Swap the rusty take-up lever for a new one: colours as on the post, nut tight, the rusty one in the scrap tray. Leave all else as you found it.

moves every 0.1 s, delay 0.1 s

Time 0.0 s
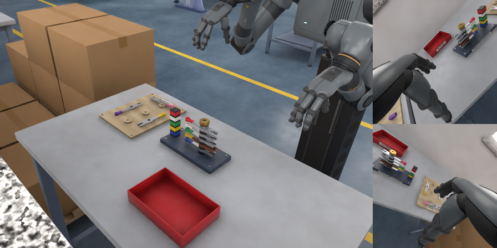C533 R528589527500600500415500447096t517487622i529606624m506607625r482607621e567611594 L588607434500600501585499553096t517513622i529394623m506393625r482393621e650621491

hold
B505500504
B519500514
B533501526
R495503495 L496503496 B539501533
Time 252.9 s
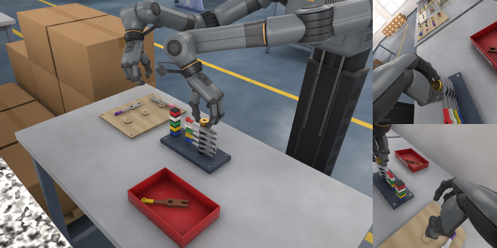C533 R468612493532595494463507407022t517520607i526573609m506544575r487540567e526587576 L517621447500600500419500558023t517473624i525432625m506435626r487459566e584554457

L500500500500524500500t501484495i499510497m500508496r500500497
L500499500500539500500t501486496i499509498m500508497e514484465
L500499500499551500500r500500497
L501499500499556500500t501486496i499509498m500508497r500500497
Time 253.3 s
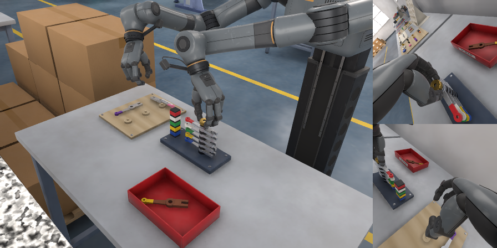C533 R468612493532595494463507407022t517520607i526573609m506544575r487540567e526588576 L517621447500600499461501592021t517472623i525433625m506435625r487459563e590548443

Re500500500 L501499500500557500500t501484495i499509497m500509496e529479461
L500499500500557500500r500500497
L501499500500556500500m500508497e535482466
L501499500500557500500i499508498r500499497
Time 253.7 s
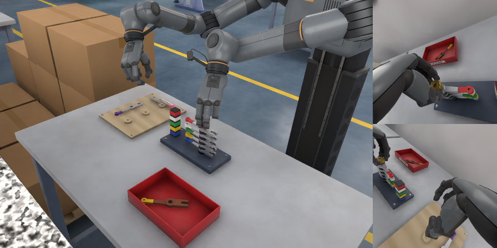C533 R468612493532595494463507407022t517520607i526573609m506544575r487540567e526588576 L517621447500600499534501594021t517472623i525434624m506435624r487459560e600542431

L501499500500557500500e537487473
L500499500500557500500
L500499500500555500500i499509498r500499499e525489486
L500499500500546500500
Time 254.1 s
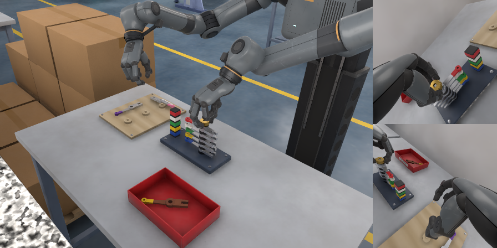C533 R468612493532595494463507407022t517520607i526573609m506544575r487540567e526588576 L518621447500600499593500537021t517471623i525433624m506435625r487458557e615536419

L500499500501537500500
L500499501501533500500e493473510
L499498500500529500500e486469516
L499497499499523501500e488482512
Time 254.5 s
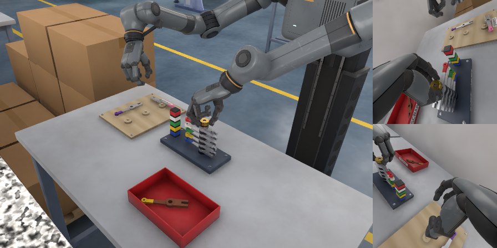C533 R468612493532595494463507407022t517520607i526573609m506544575r487540567e526588576 L518621447500600500597500476021t517471623i525433625m506435625r486458557e616525421

L498498500499519501500e497503501
L499498500499518500500
L499498500500518499500e509535487
L499499499500518499500
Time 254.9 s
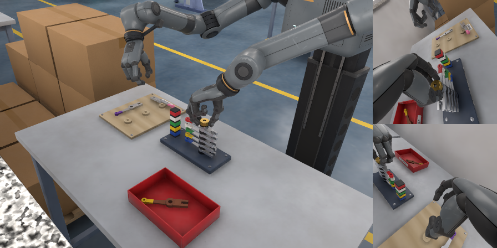C533 R468612493532595494463507407022t517520607i526573609m506544575r487540567e526588576 L518621447500600499589500453021t517472623i525434625m506435624r486458557e616528420

L500499499499521500500e504540493
L499499500499532500500e498553500
L500500499499541499500e484551511
L500500498500549499500
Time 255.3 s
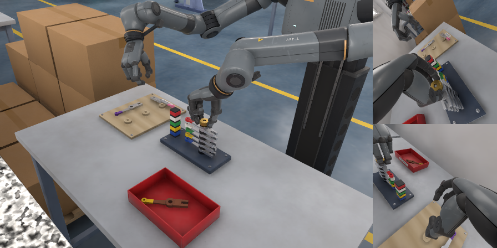C533 R469612493532595494463507407022t517520607i526573609m506544575r487540567e526588576 L517621447500600499563500422021t517472623i525434625m506435624r486458557e617547417

L499500499499554499500
L500500500499548499500
L500500500499537499500
L500500500499523499500
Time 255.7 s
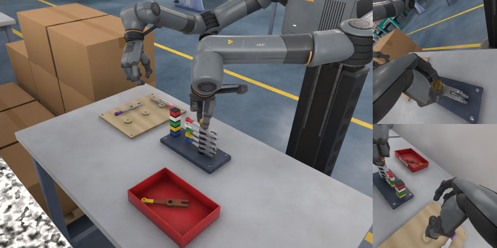C533 R468612493532595494463507407022t517520607i526573609m506544575r487540567e526588576 L517621447499600500498500400021t518472623i525433625m506435624r486458557e601556431

hold
hold
Lt501486496m500507497
L501500499499499499500t500494499i500504499m500503499
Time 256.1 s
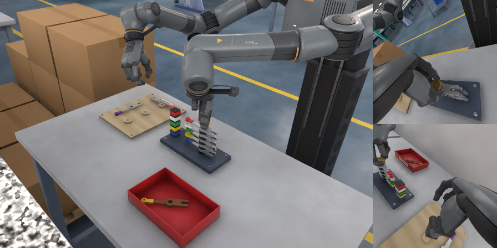C533 R468612493532595494463507407022t517520607i526573609m506544575r487540567e526588576 L517621447500600500484500401021t517472623i525433625m506435624r486458557e594556439

Lt500501500i500499500m500499500
L502500499499497500500t500501500
L502500499500487500500t500501500i500498500m500499500e516498479
L501500499500475500500t500502500i500498500m500498500
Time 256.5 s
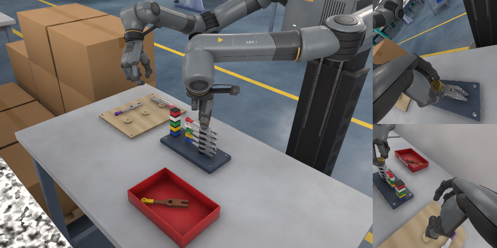C533 R468612494532595494463507407022t517520607i526573609m506544575r487540567e526588576 L517621447500600499493499400025t517474623i525431625m506433625r486458557e597556435

L501500499500460500500t500503500i500496500m500496500
L501500499500449501500i500496500m500496500e550492457
L502499500501449502500i500498500m500498500
L501498502501453502500t500501500m500498500r500501503e533470477
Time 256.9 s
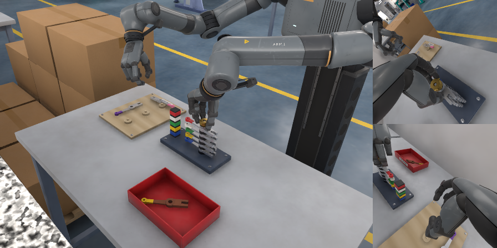C533 R468612493532595494463507407022t517520607i526573609m506544575r487540567e526588576 L517621446501600498549498413032t517477623i526427625m506429625r486458557e610554422

Re500499501 L500498503501459501500t500501500r500501504e516455489
L500499502501468501500t500501500r500501505e505452499
L500500501501474501500t500501500r500501505
L500499500501476501500t500501500r500501505e496468507
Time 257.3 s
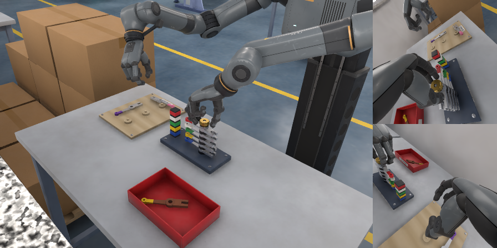C533 R468612493532595494463507407022t517520607i526573609m506544575r487540567e526587576 L518621447501600499587499451033t517477623i526427625m506428625r487459561e618538417

L501499500501477501500
L502500502501474500500r500500502
L501501502501467500500r500500501
L499500500500463501500r500500501e503521495
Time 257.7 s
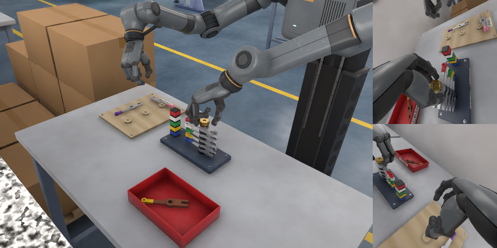C533 R468612493532595494463507407022t517520607i526573609m506544575r487540567e526588576 L518621447501600499599499488034t517478623i526427625m506428625r487460566e618531418

L499500500500458501500
L499500501500451501500
L499500501500445501500e473512515
L498500501500443500500
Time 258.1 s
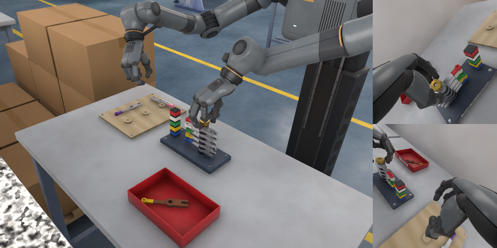C533 R468612493532595494463507407022t517520607i526573609m506544575r487540567e525588576 L518621447500600500585500552034t517478623i526427625m506428625r487460566e617540418

L498499501500442500500
L499500501500442500500e461514533
L500500501500442500500
L500500501500443500500
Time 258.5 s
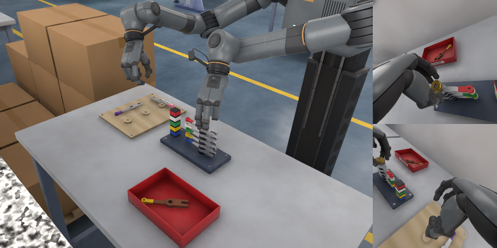C533 R468612493532595494463507407022t517520607i526573609m506544575r487540567e525587576 L517621447499600500516500599034t517478623i526427625m506428625r487460566e602545429

L500501501500443499500e470519543
L500501501501442499500e470511548
L500500502501449500500e474499547
L500499502500461500500
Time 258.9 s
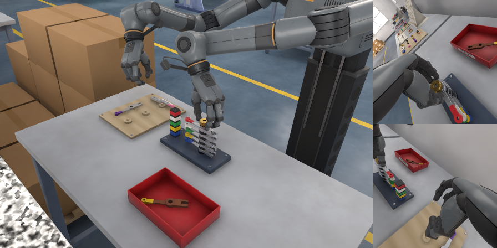C533 R468612493532595494463507407022t517520607i526573609m506544575r487540567e526588576 L517621447500600500430500572034t517478623i526427625m506428625r487460566e586551451

L500498500500475500500
L502500500500489500500
hold
hold
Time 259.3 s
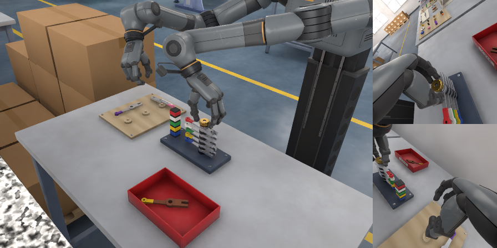C533 R468612493532595494463507407022t517520607i526573609m506544575r487540567e526587576 L517621448500600500416501554034t517478623i526427625m506428625r487460566e584553459

hold
L499500500500502500500t500496500i499506500m500505500
L499500499
L500500499500502500500i499506500m500506500
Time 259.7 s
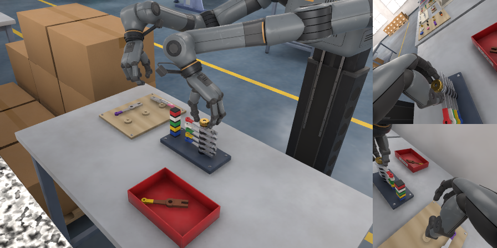C533 R468612493532595494463507407022t517520607i526573609m506544575r487540567e526587576 L517621447500600499417501555027t517475623i525431625m506432625r487460566e584553459

Lt500497501i500501500m500506500
L500500500500502500500m500506500
L499500500500504500500t500498499i500504499m500502499
L499500501500513500500t501491497i499507498m500504497r500500498
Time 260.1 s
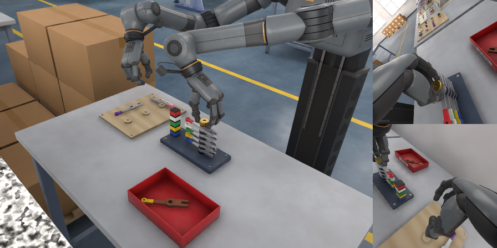C533 R469612493532595494463507407022t517520607i526573609m506544575r487540567e526587576 L517621447501600499419501559024t517474624i525432625m506435626r487460566e584553457

L500501500500524500500t501485495i499510497m500508496r500500497e510487474
L500500500500539500500t501484495i499511497m500509496
L500499500500549500500r500500497
L500499501500541500500r500500497e517481470
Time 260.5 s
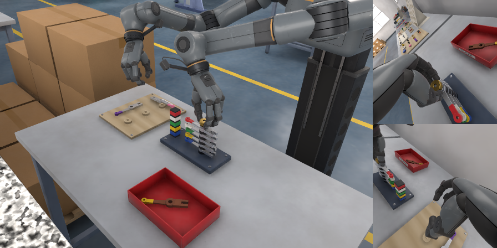C533 R468612493532595494463507407022t517520607i526573609m506544575r487540567e526587576 L517621447500600499451501587021t517472623i525434624m506435624r487460564e588548448

L500499501500527500500r500500497
L500500501500520500500t501487497i499508498m500507498r500500497
L500499501500518500500t501490498i499507499m500505499
L500499501500518500500m500506498r500499497
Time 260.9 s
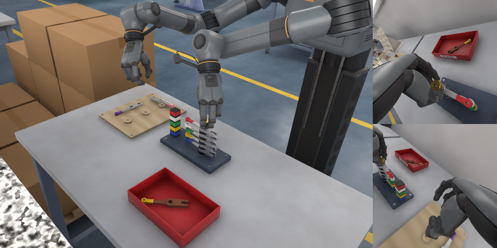C533 R468612493532595494463507407022t517520607i526573609m506544575r487540567e525587576 L517621447500600499491501600021t517472623i525434625m506435624r487460560e594542438

L500500500500521500500
L500500500500496500500
Lt500490497r500499499
Lt499489497m500505498
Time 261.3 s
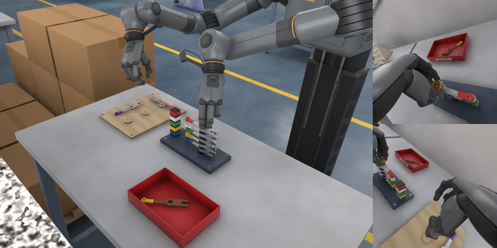C533 R469611493532595494463507407022t517520607i526573609m506544575r487540567e525587576 L517621447500600499499501600022t517473623i525434625m506435624r487459557e596541435

hold
hold
L501500501501499500500t502493499i500504499m500504499
L502500502t500498500i500501500m500501500
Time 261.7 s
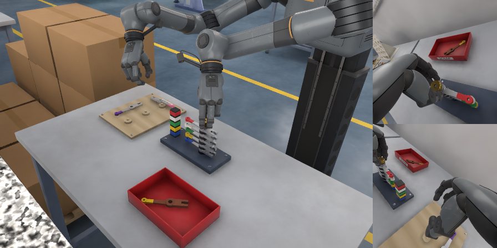C533 R468612493532595494463507407022t517520607i526573609m506544575r487540567e526587576 L517621447500600499498501600022t516473623i525434625m506435625r487458557e595542436

L502500502501499500500t500501500i500499500m500499500
L501500502501497500500t500501500i500499500m500499500
L501500501500488500500t500502500i500499500m500499500
L501500501500479500500t500503500i500499500m500498500e489505514
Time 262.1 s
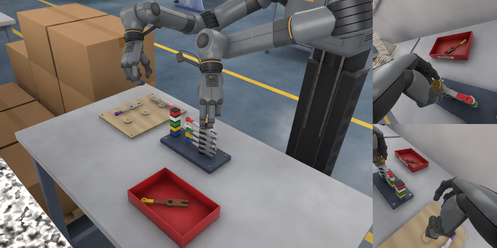C533 R468612493532595494463507407022t517520607i526573609m506544575r487540567e526587576 L518621447500600500489500599026t516474623i525431626m506433625r487458557e594543437

L500500501500476500500t500505500i501495499m500495499r500501502
L500499501500477500500t500503500r500501505
L501500500500485500500m500497500r500502506
Lt501501500i500499500r500501506
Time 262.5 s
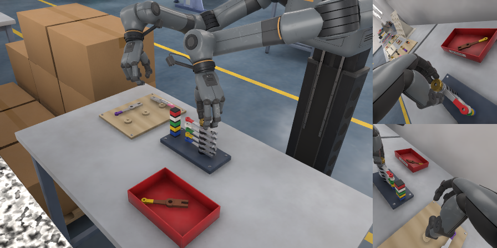C533 R468612493532595494463507407022t517520607i526573609m506544575r487540567e526587576 L518621448500600500459500591034t516478623i526427625m506428624r487459561e590546443

Li500501500r500500505
hold
Lr500500502
hold
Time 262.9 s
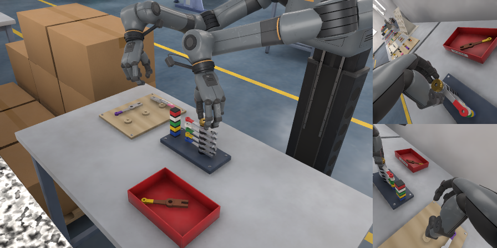C533 R468612493532595494463507407022t517520607i526573609m506544575r487540567e526587576 L518621447500600500459500591035t517479623i526427625m506428625r487459566e590546443

L499500500t500496500i500505500m500505500
L499500499500501500500
Li500505500m500506500
L500500500500502500500t500497500i500500499m500506500
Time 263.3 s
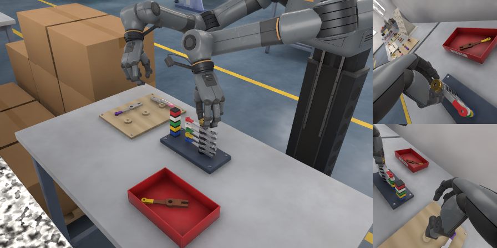C533 R468612493532595494463507407022t517520607i526573609m506544575r487540567e526587576 L517621447500600500460500592027t517475623i526431625m506432625r487460567e590546443

Lt500497501i500499500m500506500
L499500501500502500500t500497500m500500499
L499500501500504500500t500496499i500502500m500504498
L500500500500508500500t501487496i499507498m500509496r500500498
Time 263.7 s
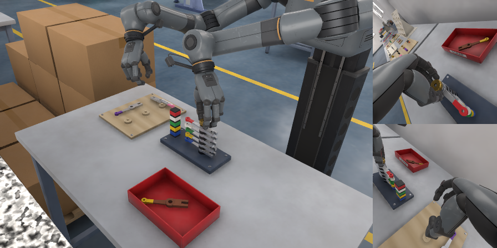C533 R469612493532595494463507407022t517520607i526573609m506544575r487540567e525587576 L517621447500600500463500593025t517473624i526430625m506433625r487460567e590546443

L500500500500512500500t502479493i499512497m500514495r500500497
L500499500500513500500t501480494
L499499500500513500500t501484495i499509498m500510496r500500497
L499499500500514500500t501482494i499510497m500510496r500500497e506491492
